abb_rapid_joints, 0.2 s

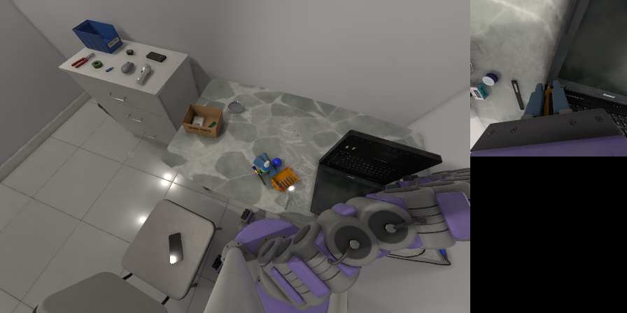R joints 13 21 17 13 -5 18 -81, 602 -351 60, 22 4 -98, -60 79 -10, 19. Torso joints 18. Base. Camera 23 174 796, 38 24 -89, 54 -84 0
MoveAbsJ [13.2,21.4,17.4,12.7,-4.5,18.0,-81.3], vmax, fine, tool0;
g_MoveTo 19.3;
Set_torso [17.6];
Set_base [0.0,0.0,0.0];

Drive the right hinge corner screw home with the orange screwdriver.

MoveAbsJ [10.9,21.8,18.6,12.3,-5.8,18.1,-58.9], vmax, fine, tool0;
g_MoveTo 0.0;
Set_base [0.2,0.0,0.0];
